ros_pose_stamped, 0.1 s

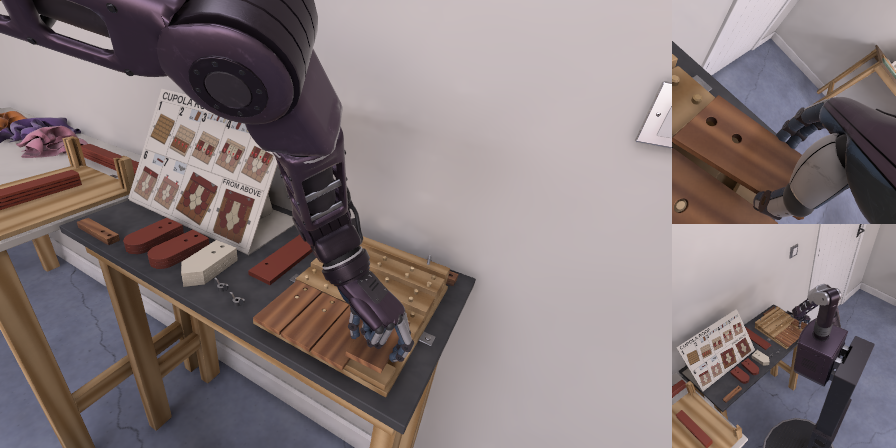R 332 -541 61, -3 0 -100, -17 -98 0, 50, tips 12 8 104, 20 71 105, 6 71 105, -8 36 47, -18 35 43. Base. Camera -57 -604 475, 82 29 -50, 36 -93 6
pose: {position: {x: 0.3317, y: -0.5405, z: 0.0609}, orientation: {x: -0.996, y: 0.087, z: 0.014, w: 0.001}}
gripper: {position: 0.0504}
thumb: {thumb_x: 0.0119, thumb_y: 0.0080, thumb_z: 0.1044}
index: {index_x: 0.0200, index_y: 0.0707, index_z: 0.1051}
middle: {middle_x: 0.0060, middle_y: 0.0715, middle_z: 0.1049}
ring: {ring_x: -0.0082, ring_y: 0.0363, ring_z: 0.0468}
little: {little_x: -0.0184, little_y: 0.0350, little_z: 0.0430}
base: {forward: 0.0000, left: 0.0000, turn_left: 0.000}

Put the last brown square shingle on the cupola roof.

pose: {position: {x: 0.3318, y: -0.5416, z: 0.0582}, orientation: {x: -0.995, y: 0.093, z: 0.021, w: -0.003}}
gripper: {position: 0.0358}
thumb: {thumb_x: 0.0125, thumb_y: 0.0210, thumb_z: 0.1034}
index: {index_x: 0.0195, index_y: 0.0628, index_z: 0.1049}
middle: {middle_x: 0.0061, middle_y: 0.0665, middle_z: 0.1041}
ring: {ring_x: -0.0083, ring_y: 0.0365, ring_z: 0.0467}
little: {little_x: -0.0180, little_y: 0.0346, little_z: 0.0433}
